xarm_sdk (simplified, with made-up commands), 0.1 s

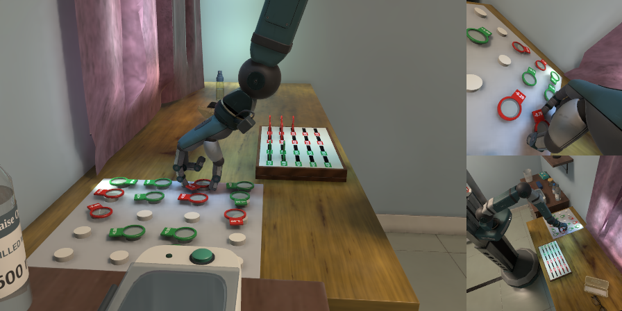R 594 227 23, 1 -2 -100, 92 40 0, 25, tips 15 19 124, 15 75 125, 6 43 74. Base. Camera 85 833 354, 54 -77 -33, -82 -58 0
arm.set_servo_cartesian([593.7, 226.7, 23.0, 180.0, 1.4, 113.5])
arm.set_gripper_position(222)
arm.move_thumb(14.8, 18.9, 124.4)
arm.move_index(15.4, 74.7, 125.2)
arm.move_middle(5.8, 43.3, 73.9)
base.move(0.0, 0.0, 0.0)

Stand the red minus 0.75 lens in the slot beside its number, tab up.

arm.set_servo_cartesian([591.6, 226.1, 23.4, 179.9, 15.8, 133.1])
arm.set_gripper_position(223)
arm.move_thumb(14.9, 18.7, 124.5)
arm.move_index(15.3, 74.7, 125.2)
arm.move_middle(5.7, 43.3, 74.1)
